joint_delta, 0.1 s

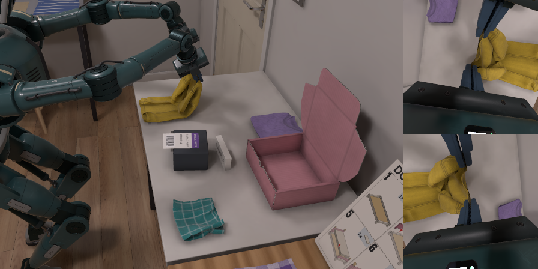R joints 101 14 -95 54 -80 65 -55, 672 -46 153, 38 32 -87, 91 1 40, 3. L joints 99 13 -88 51 97 -69 -56, 673 43 167, 37 -33 -87, -92 0 -39, 2. Torso joints 254. Base. Camera 385 -1210 830, 20 76 -61, 97 -23 3

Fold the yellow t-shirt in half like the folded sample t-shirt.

R502506499514498499509503 L501507499515498500509499
